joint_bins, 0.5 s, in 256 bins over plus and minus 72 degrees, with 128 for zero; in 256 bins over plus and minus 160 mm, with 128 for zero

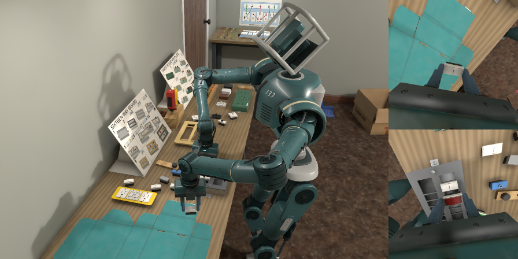R joints 88 11 -111 101 -97 70 19, 370 12 97, 1 -1 -100, 96 -29 1, 44. L joints 97 59 -113 102 -90 72 -48, 447 309 140, 0 0 -100, -100 0 0, 44. Torso joints 473. Base. Camera 467 1213 1047, -4 -85 -53, -100 5 -2

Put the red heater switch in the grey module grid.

126 128 128 128 127 127 129 69 128 128 128 128 128 128 128 70 128 128 128 128
